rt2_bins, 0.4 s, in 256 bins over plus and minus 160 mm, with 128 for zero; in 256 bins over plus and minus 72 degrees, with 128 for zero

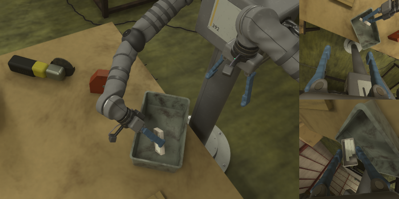R 511 99 867, -46 55 -70, -9 -81 -58, 46. L 358 211 1192, 0 0 -100, 6 -100 0, 124. Camera 954 470 1898, -42 -42 -80, -77 63 8

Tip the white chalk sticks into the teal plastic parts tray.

0 128 128 125 100 153 88 163 128 128 128 128 128 128 0
